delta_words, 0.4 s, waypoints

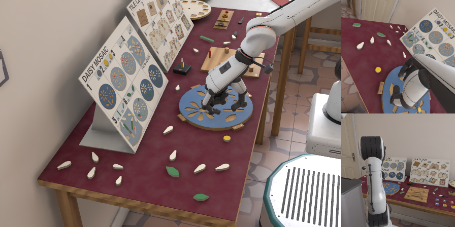R 158 922 1201, 12 99 4, -98 12 -16, 19, tips 24 38 155, 24 95 156, 9 62 105, -14 57 94, -30 55 85. Base. Camera 969, -2 61 79, 100 3 0

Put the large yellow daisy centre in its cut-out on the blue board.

R left 2 down 16 near 74 tipnear 1 ccw 1 open 1t500500500i500500500m500500499r500500500l500500500 B500500500
